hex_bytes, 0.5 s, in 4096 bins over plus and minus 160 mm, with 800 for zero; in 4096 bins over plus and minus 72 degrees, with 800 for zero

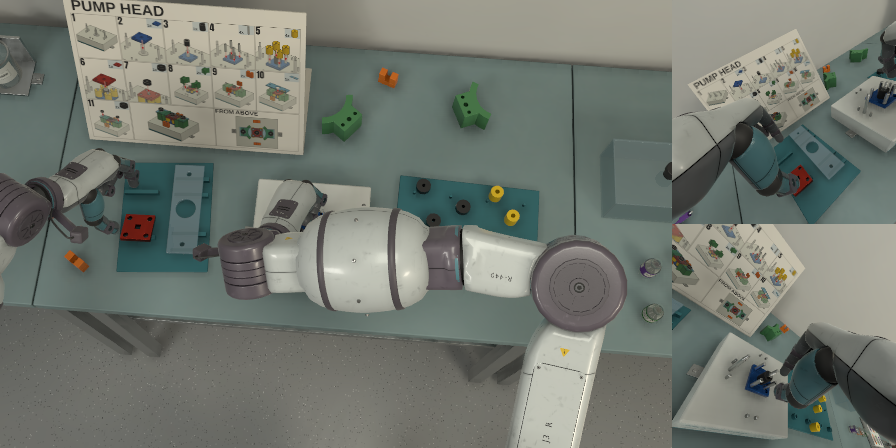R -37 1287 429, 28 96 4, 29 -13 95, 6, tips 22 39 153, 24 77 155, 9 55 93. L -355 1277 464, 20 98 -6, -32 0 -95, 43, tips 21 -15 153, 21 -101 154, 8 -55 93. Base. Camera 1437, 1 95 32, 100 -1 0

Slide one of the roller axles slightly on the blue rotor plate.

7827F98128B27BBA53F24800800800800800800800800800800800800800800800A33800800800800800800800800800800800800
